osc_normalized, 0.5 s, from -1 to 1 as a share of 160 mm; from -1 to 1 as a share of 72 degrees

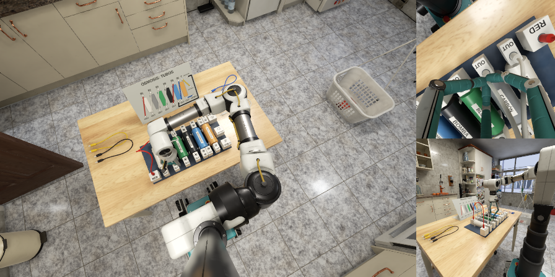R 354 31 113, 0 1 -100, 89 45 0, 0, tips 0 -3 199, 9 1 199, -4 4 200. Base. Camera 46 -31 1121, 32 -16 -93, -44 -90 0

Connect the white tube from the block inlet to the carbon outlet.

[-0.002, -0.003, -0.009, 0.000, 0.000, 0.000, 0.88, 0.000, -0.150, 0.060, 0.165, 0.094, 0.097, -0.178, 0.104, 0.103, 0.000, 0.000, 0.000]
